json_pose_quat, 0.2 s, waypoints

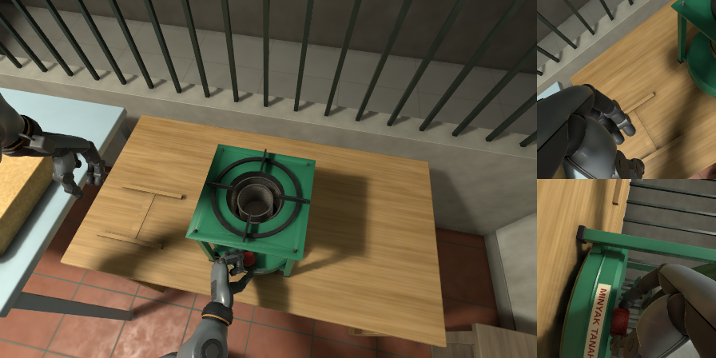R 527 -115 806, 72 -51 -47, 64 74 17, 17, tips 17 27 123, 26 74 125, 6 45 63, -14 43 56. L 539 210 1029, -42 -10 -90, -90 -8 42, 29, tips 17 -24 124, 26 -69 125, 6 -69 125, -13 -40 66. Base. Camera 386 -203 1520, 47 12 -87, 27 -96 1
{"right": {"position": [0.527, -0.115, 0.806], "rotation": [0.503, 0.341, 0.787, -0.108], "gripper": 0.017, "thumb": [0.017, 0.027, 0.123], "index": [0.026, 0.074, 0.125], "middle": [0.006, 0.045, 0.063], "ring": [-0.014, 0.043, 0.056]}, "left": {"position": [0.539, 0.210, 1.029], "rotation": [0.180, 0.725, -0.653, -0.125], "gripper": 0.029, "thumb": [0.017, -0.024, 0.124], "index": [0.026, -0.069, 0.125], "middle": [0.006, -0.069, 0.125], "ring": [-0.013, -0.040, 0.066]}, "base": [0.000, 0.000, 0.000]}

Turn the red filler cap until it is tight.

{"right": {"position": [0.529, -0.117, 0.806], "rotation": [0.516, 0.236, 0.822, -0.040], "gripper": 0.018, "thumb": [0.017, 0.025, 0.123], "index": [0.026, 0.073, 0.125], "middle": [0.006, 0.045, 0.064], "ring": [-0.013, 0.042, 0.056]}, "left": {"position": [0.539, 0.209, 1.029], "middle": [0.006, -0.070, 0.125]}}
